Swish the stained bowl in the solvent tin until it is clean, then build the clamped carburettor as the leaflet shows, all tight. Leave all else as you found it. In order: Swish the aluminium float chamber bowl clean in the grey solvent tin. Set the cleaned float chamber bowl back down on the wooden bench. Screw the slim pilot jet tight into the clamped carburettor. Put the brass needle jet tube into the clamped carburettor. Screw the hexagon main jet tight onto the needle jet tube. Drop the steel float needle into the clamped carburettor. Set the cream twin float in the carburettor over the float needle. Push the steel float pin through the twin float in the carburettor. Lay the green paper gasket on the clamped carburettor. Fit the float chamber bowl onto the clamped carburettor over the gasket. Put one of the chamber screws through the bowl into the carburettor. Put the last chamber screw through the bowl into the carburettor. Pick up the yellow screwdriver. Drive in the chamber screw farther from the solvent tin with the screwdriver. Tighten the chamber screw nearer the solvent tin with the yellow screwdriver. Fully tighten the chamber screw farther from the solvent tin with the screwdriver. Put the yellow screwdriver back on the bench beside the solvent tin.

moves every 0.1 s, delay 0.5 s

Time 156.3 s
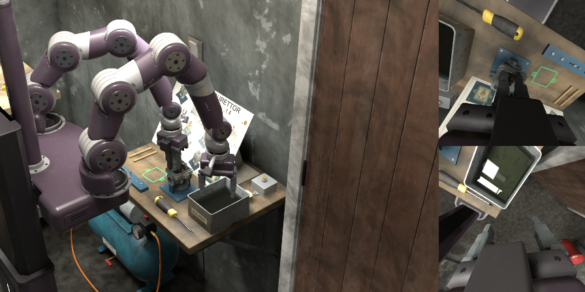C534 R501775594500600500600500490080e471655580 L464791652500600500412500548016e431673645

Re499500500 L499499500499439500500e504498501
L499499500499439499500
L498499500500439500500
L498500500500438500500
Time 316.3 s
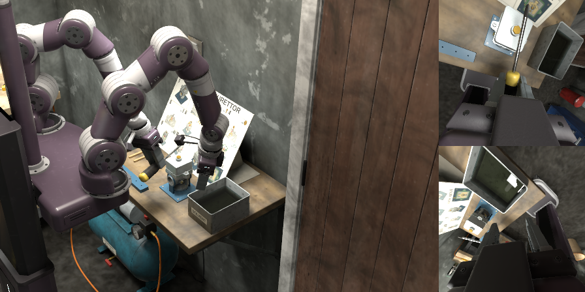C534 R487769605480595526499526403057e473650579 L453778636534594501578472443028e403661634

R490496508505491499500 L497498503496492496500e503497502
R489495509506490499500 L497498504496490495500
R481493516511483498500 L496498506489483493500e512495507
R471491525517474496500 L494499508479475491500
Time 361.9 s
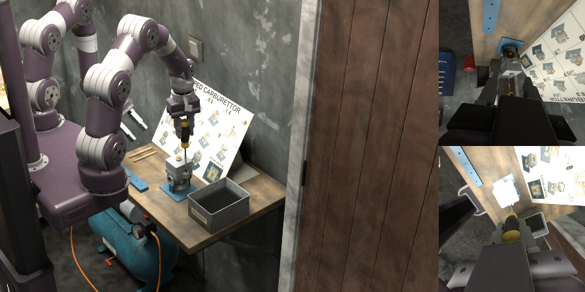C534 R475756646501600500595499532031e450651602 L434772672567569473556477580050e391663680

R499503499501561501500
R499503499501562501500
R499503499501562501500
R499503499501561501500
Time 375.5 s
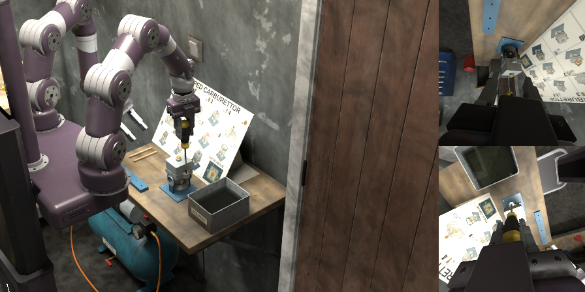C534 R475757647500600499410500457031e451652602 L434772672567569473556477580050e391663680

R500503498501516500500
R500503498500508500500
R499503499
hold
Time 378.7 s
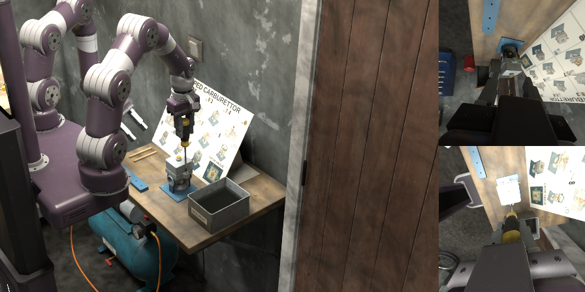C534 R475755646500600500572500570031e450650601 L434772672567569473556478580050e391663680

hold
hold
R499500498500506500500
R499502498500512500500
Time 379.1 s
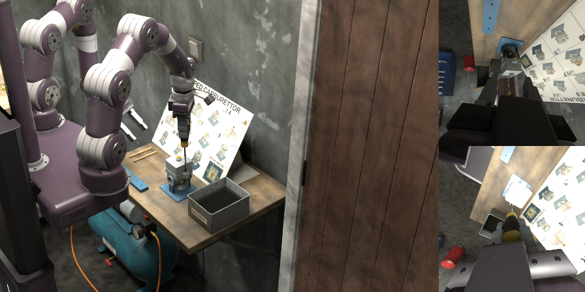C534 R475755646500600500515500599031e450651601 L434772672567569473556478580050e391663680

R499504498500514500500
R500504498500515500500
R499503498499520500500
R499503498499526501500
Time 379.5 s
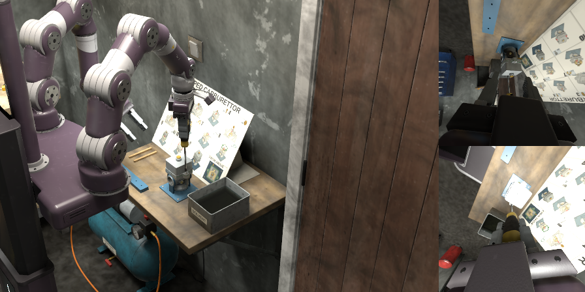C534 R475755646500600500515500599031e450651601 L434772672567569473556477580050e391663680

R499503498499528501500
R499503498500529501500
R499503498500529501500
R499503498500529501500
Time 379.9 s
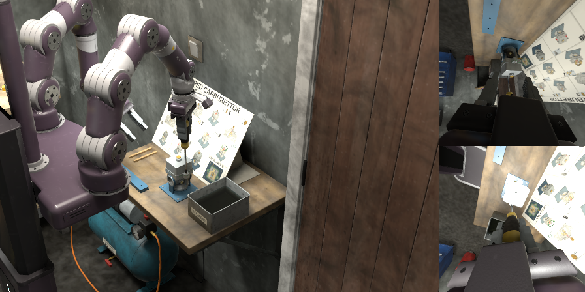C534 R475757646500600501536499593031e450651601 L434772672567569473556477580050e391663680

R499503498500529501500
R499503498500530501500
R499503498500530501500
R499503498500529501500
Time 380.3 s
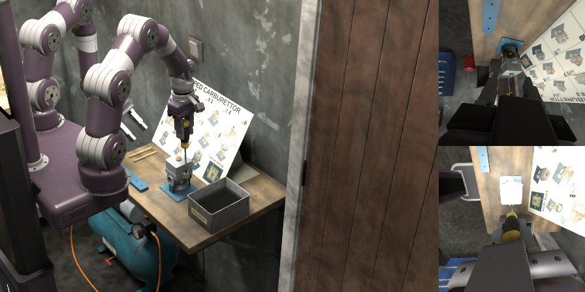C534 R475757646501600500570499572031e450651602 L434772672567569473556477580050e391663680

R499503498500529501500
R499503498500530501500
R499503498500530501500
R499503498500529501500
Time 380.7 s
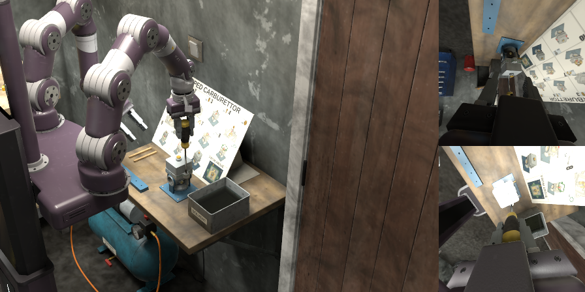C534 R475757646501600500593499537031e450651602 L434772672567569473556477580050e391663680

R498503498500528501500
R498503498500529501500
R499503498500529501500
R499503498500529501500
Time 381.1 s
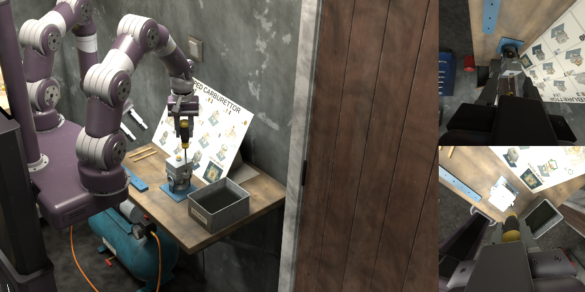C534 R475757646501600500600499496031e450651602 L434772672567569473556477580050e391663680

R499503499500529501500
R499503499500529501500
R499503498500529501500
R499503498500529501500
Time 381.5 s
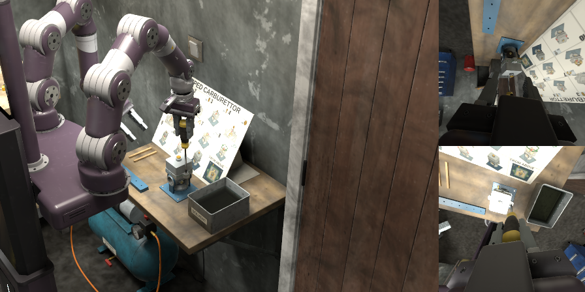C534 R474757646501600500590499456031e450651602 L434772672567569473556477580050e391663680

R499503498500529501500
R499503498500529501500
R499502498500529501500
R499502498500529501500
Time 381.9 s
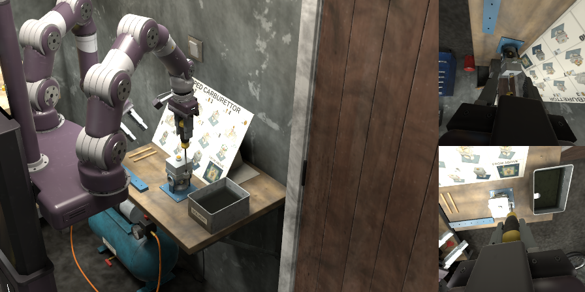C534 R474757646501600500564499423031e450651602 L434772672567569473556477580050e391663680

R499502499500530501500
R499502499500530501500
R499502498500530501500
R499502498501530500500
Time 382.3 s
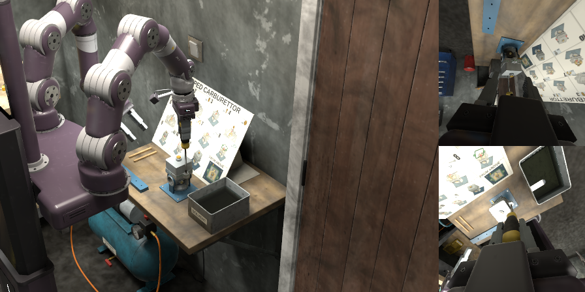C534 R475757646501600500527499404031e450651602 L434772672567569473556478580050e391663680

R499502498501530500500
R499502499500530501500
R500502499500531501500
R499502499500531501500
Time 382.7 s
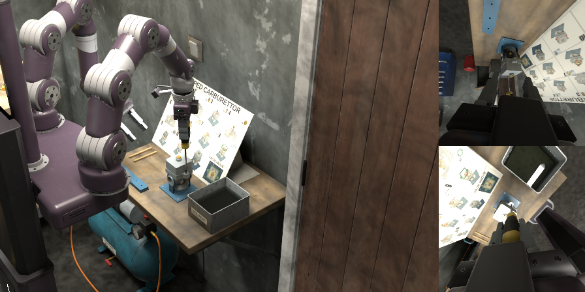C534 R475757646500600499486499401031e451652602 L434772672567569473556477580050e391663680

R499502498501531500500
R499502498501530500500
R500502498501524500500
R500502499500517501500
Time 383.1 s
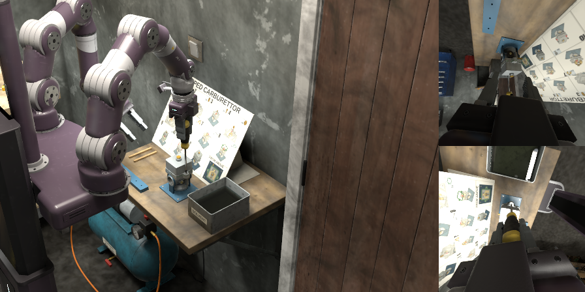C534 R474757646500600499448499414031e451651602 L434772672567569473556477580050e391663680

R500502499500513500500
R500502499500513500500
R500502499501513500500
R500502498501513500500
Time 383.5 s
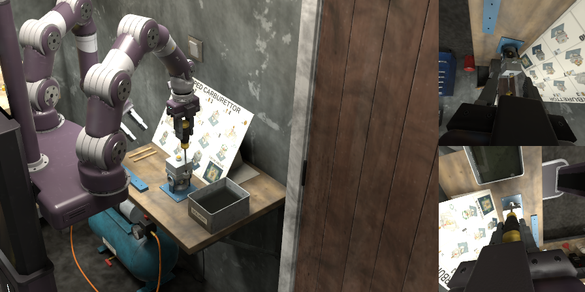C534 R474757646500600500419500441031e451651602 L434772672567569473556477580050e391663680

R500502499501513500500
R500502499500513500500
R500502499500513500500
R500502499501513500500
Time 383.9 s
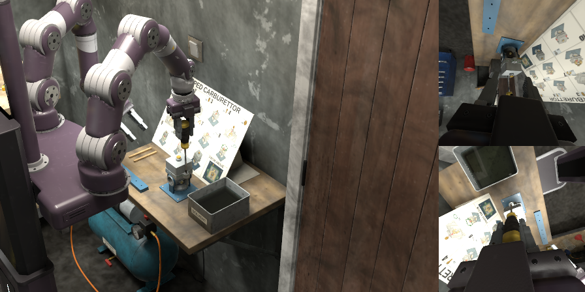C534 R474757646500600499411499454030e451652602 L434772672567569473556477580050e391663680

R500502498501513500500
R500502499500512500500
R500502499500513500500
R500502499500513499500
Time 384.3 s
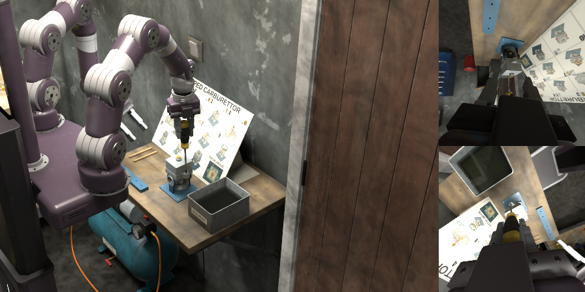C534 R474757646499600499406499467030e451652602 L434772672567569473556477580050e391663680

R500502498501513499500
R500502498501513500500
R501502498500513500500
R501502499500514500500
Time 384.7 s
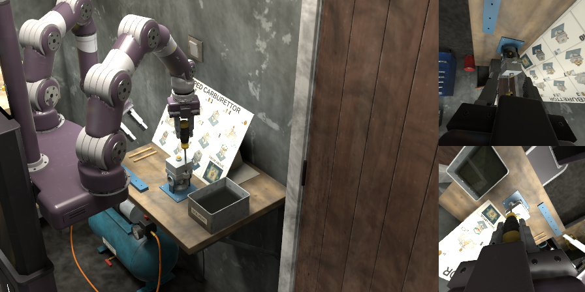C534 R474757646499600499402499480030e451652602 L434772672567569473556477580050e391663680

R500502499500514500500
R500502498500513499500
R500502498500513499500
R501502498500514500500
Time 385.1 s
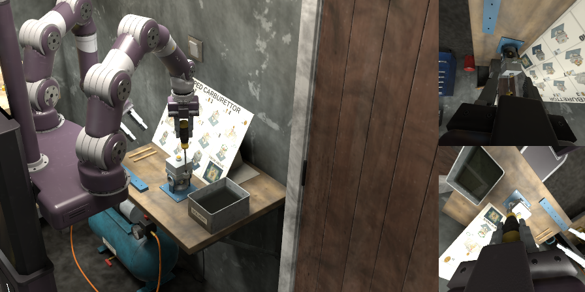C534 R474757646499600500400499494030e451651602 L434772672567569473556477580050e391663680

R501502498500514500500
R500502498500513500500
R500502498500510499500
hold
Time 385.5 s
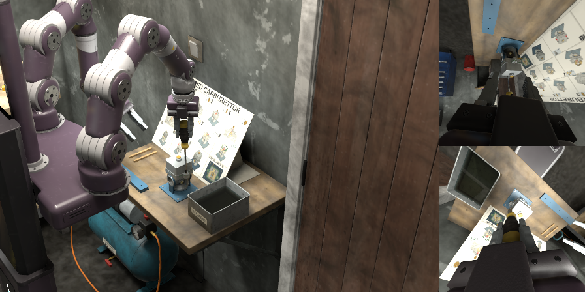C534 R474757646499600500400499507030e451651602 L434772672567569473556477580050e391663680

hold
R501502498500497500500
R501501498500491500500
R500497498500492499500
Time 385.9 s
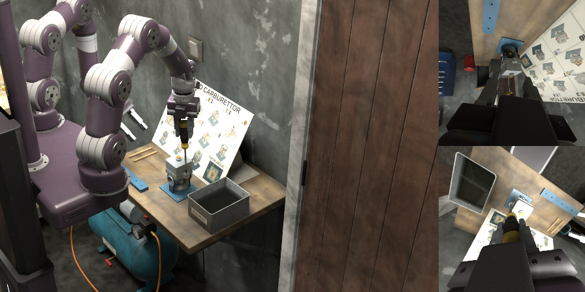C534 R474757646499600500402499520030e451651602 L434772672567569473556477580050e391663680

R500493498500492499500
R500493499499476499500
R499496499500456499500
R499499499500445500500
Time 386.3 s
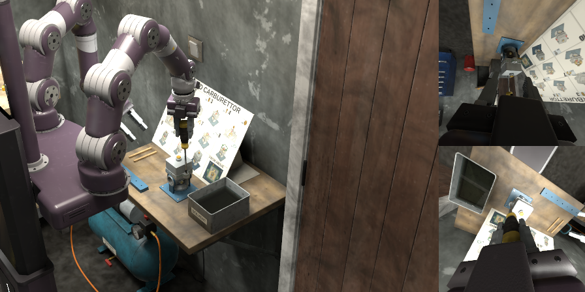C534 R474757646499600500402499518030e451651602 L434772672567569473556477580050e391663680

R499499499500443500500
R500499499500443500500
R500499498500443500500
R499499498500443500500
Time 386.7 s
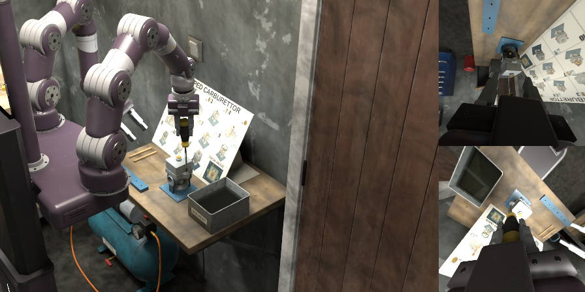C534 R475755646500600499400500490030e450651601 L434772672567569473556477580050e391663680

R499499498500443500500
R499499498500444500500
R500499498500443500500
R500499499500442500500
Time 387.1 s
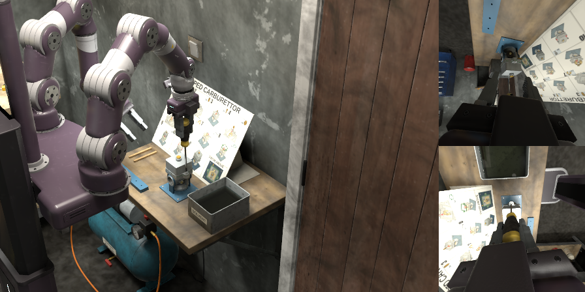C534 R474755646500600500440500420030e450650601 L434772672567569473556478580050e391663680

R500499499500442499500
R499499499500443499500
R499499498500443500500
R500499498500443500500
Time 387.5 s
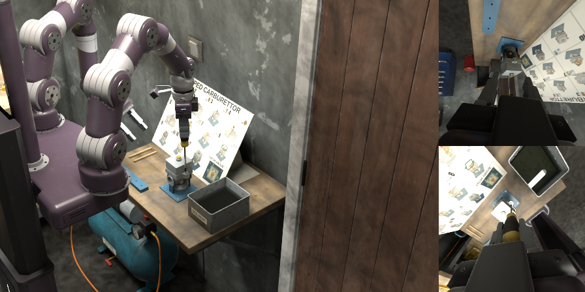C534 R474755646500600500518500402030e450650601 L434772672567569473556478580050e391663680

R500499498500447499500
R500499499500466499500
R499499499500486500500
hold
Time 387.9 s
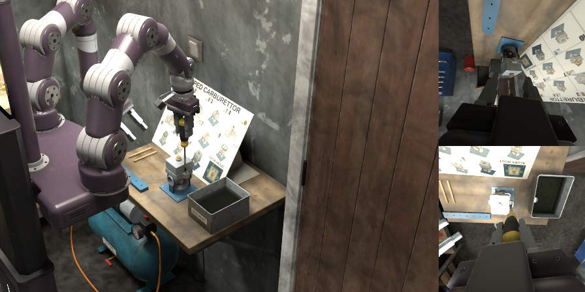C534 R474755646500600500585500447030e450650601 L434772672567569473556478580050e391663680

hold
R500501499500506500500
R500503499500512500500
R500505499500514500500
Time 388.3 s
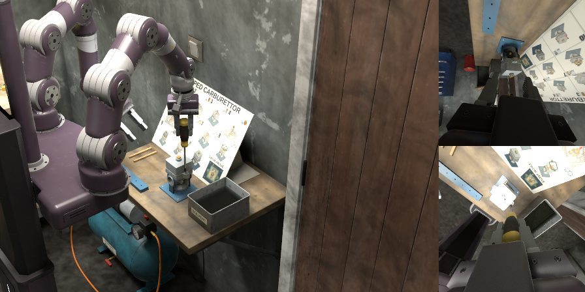C534 R474755646500600500600500506030e450650601 L434772672567569473556478580050e391663680

R500504499500515500500
R500505498500520500500
R500505498500526500500
R500506499500528500500
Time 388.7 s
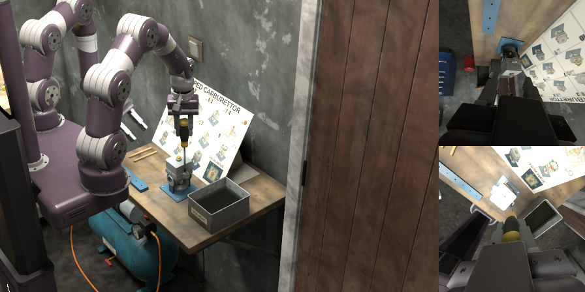C534 R474756646500600500600500501030e450650601 L434772672567569473556477580050e391663680

R500506499500529500500
R500506499501529500500
R500506498501529500500
R500506499501529500500
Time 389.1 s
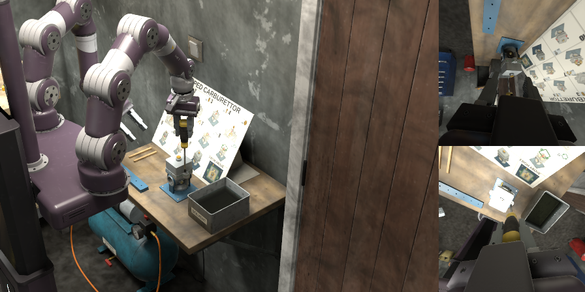C534 R474756646500600500597500475030e451651602 L434772672567569473556477580050e391663680

R500506499501529500500
R500506499501529500500
R500506499501529500500
R500506500501529500500
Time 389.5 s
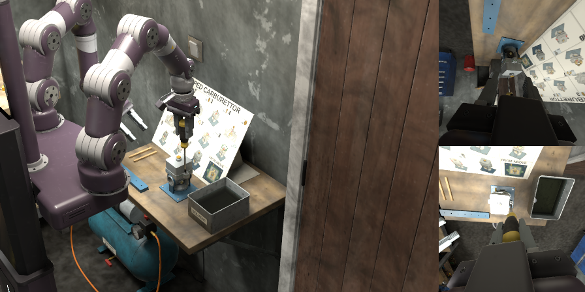C534 R474756646500600499579499438030e451651602 L434772672567569473556477580050e391663680

R500506500501529500500
R500505500501529500500
R499504499501529501500
R499504499501529501500
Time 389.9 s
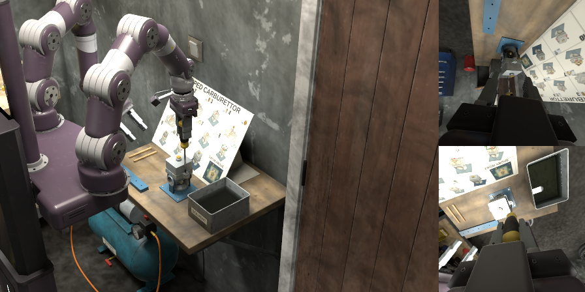C534 R474756646500600499547499412030e450651602 L434772671567569473556477580050e391663680

R500503499501529501500
R500502499501529500500
R499502499501530500500
R499502499501532500500
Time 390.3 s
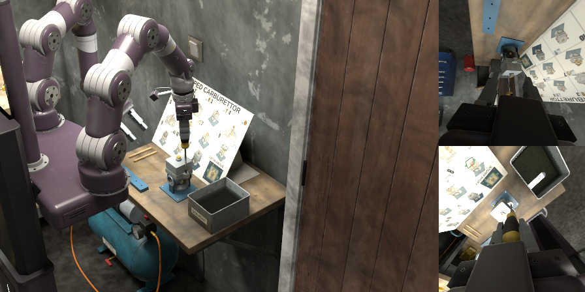C534 R474757646501600499507499400030e450651602 L434772672567569473556477580050e391663680

R500502499501532500500
R500502499501526500500
R500502499500519500500
R500502499500516500500
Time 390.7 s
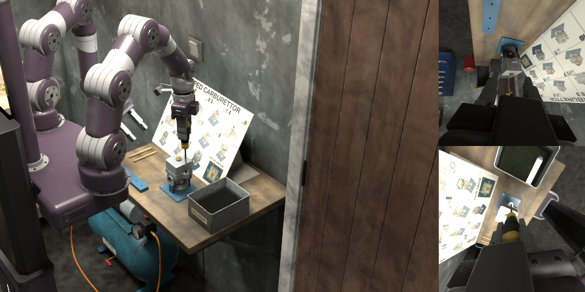C534 R474757646500600499469499405030e451651602 L434772672567569473556477580050e391663680

R500502499501515500500
R500502498501515500500
R500502498501515500500
R500502499500515500500
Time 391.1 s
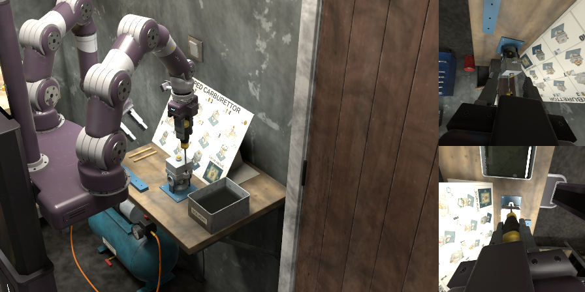C534 R474757646500600500439500420030e451651602 L434772672567569473556477580050e391663680

R500502499500515500500
R500502499500515500500
R500502498500515500500
R500502498500516500500
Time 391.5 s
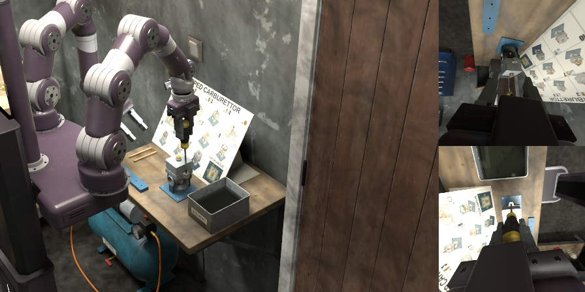C534 R474757646500600500429500430030e451651602 L434772672567569473556477580050e391663680

R500502498500516500500
R500502498500515500500
R500502498500515500500
R500502498500516500500
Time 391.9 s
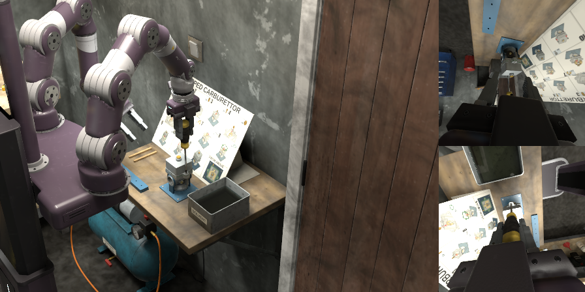C534 R474757646500600499420500440030e451651602 L434772672567569473556477580050e391663680

R500499499500497500500
hold
hold
hold
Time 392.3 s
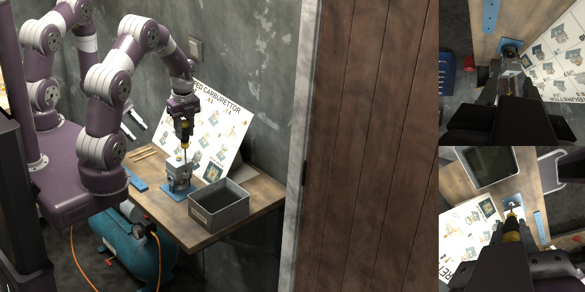C534 R474757647500600500412500452030e451652602 L434772672567569473556477580050e391663680

hold
R499496498
R499492498501496499500
R499486498501476499500
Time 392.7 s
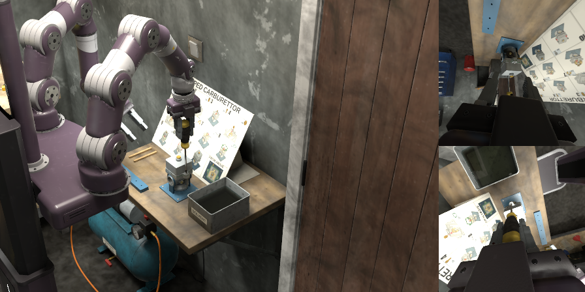C534 R475757647500600499413499451030e451652602 L434772672567569473556478580050e391663680

R499481498500454500500
R499478498500442500500
R499478500500439500500
R497480502499440500500
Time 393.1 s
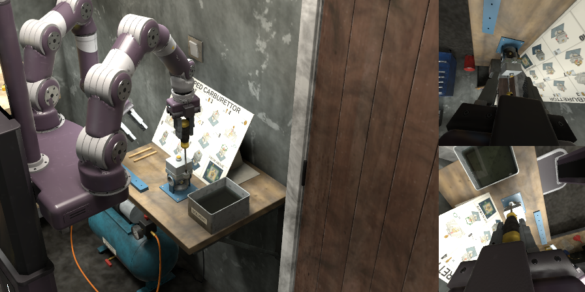C534 R474756646500600500413500451030e451651602 L434772672567569473556478580050e391663680

R495482504499440500500
R492485508500439500500
R489488511500439500500
R487494513500439500500
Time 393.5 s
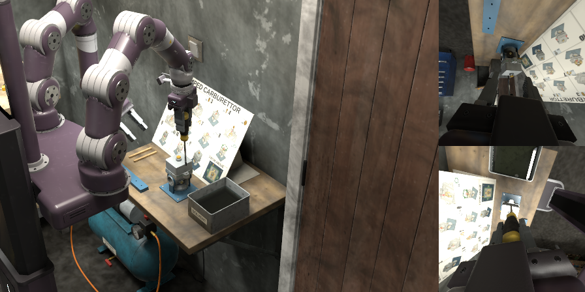C534 R474748646500600501462501408030e449648598 L434772672567569473556478580050e391663680

R486498515500440500500
R486499516500440500500
R487500516500439500500
R488504514500439500500
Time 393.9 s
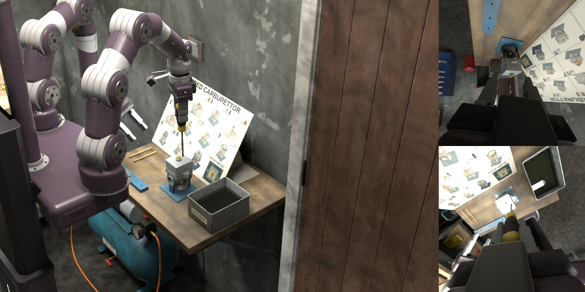C534 R472742649500600500547500412030e447646597 L434772672567569473556478580050e391663680

R489508512501440500500
R491512509501440500500
R494515505501441500500
R497518502500440500500
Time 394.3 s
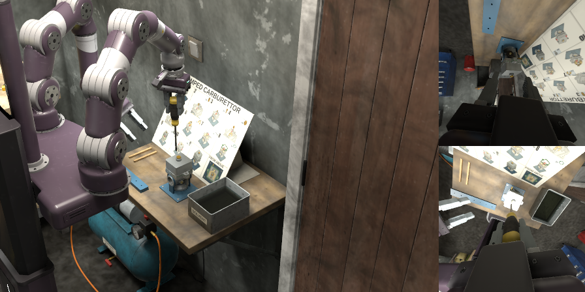C534 R466741656500600499598500480030e445647601 L434772672567569473556478580050e391663680

R499519500500439500500
R500519499500439500500
R500517499501443500500
R500510498501464499500
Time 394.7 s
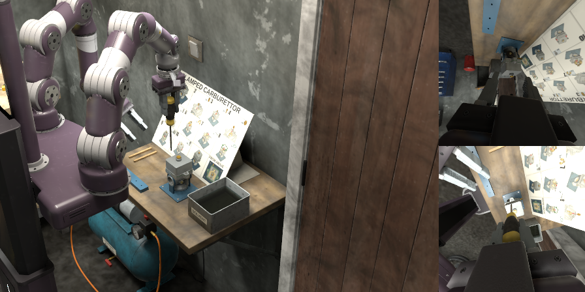C534 R462745661500600499579501562030e443650605 L434772672567569473556477580050e391663680

R500503498501486499500
hold
hold
R500500499500506500500
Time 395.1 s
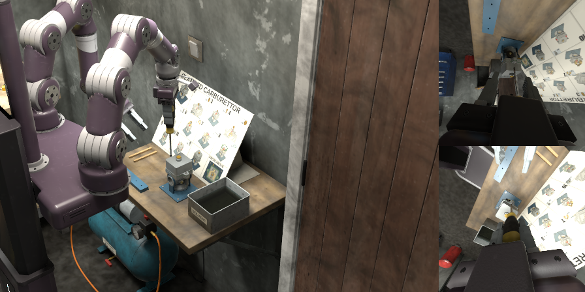C534 R462753662500600499502501600030e444654609 L434772672567569473556478580050e391663680

R500502499500512500500
R500503499500515500500
R500504499500516500500
R500504499500520500500
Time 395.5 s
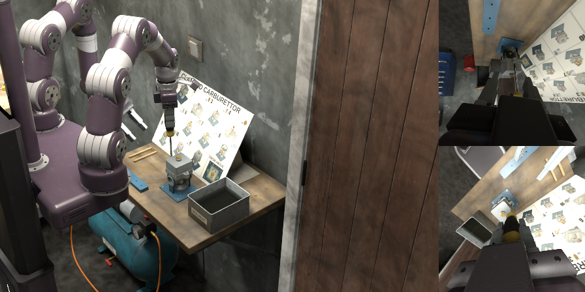C534 R462755662501600500481500598030e444655610 L434772672567569473556477580050e391663680

R499505498501525500500
R500505498501528501500
R500505499500529501500
R499505499500529501500
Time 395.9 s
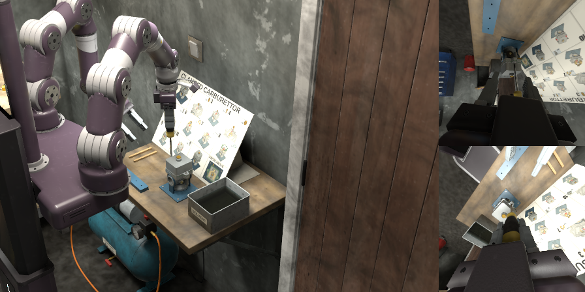C534 R462756662501600499497501600030e444655611 L434772672567569473556477580050e391663680

R499505499501529501500
R499505498501529501500
R499505499501529501500
R499505499501529501500
